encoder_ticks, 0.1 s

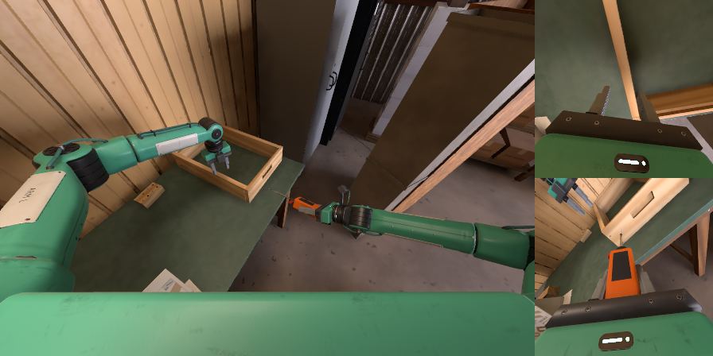R joints 47 60 -91 110 -156 0 62, 511 -154 936, 46 77 -44, 61 -64 -47, 42. L joints 77 32 -94 75 82 -78 80, 688 209 978, -1 1 -100, 59 -80 -1, 51. Torso joints 792. Base. Head 0 50. Camera 133 -1 1578, 64 0 -77, 0 -100 0
2587,2730,1015,3304,271,2050,2753,42,2927,2410,983,2896,2981,1163,2963,51,792,0,0,2048,2047,2617

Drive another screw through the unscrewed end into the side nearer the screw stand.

2507,2714,1071,3277,435,2007,2446,32,2928,2407,978,2898,2983,1167,3077,51,793,0,0,2048,2047,2617
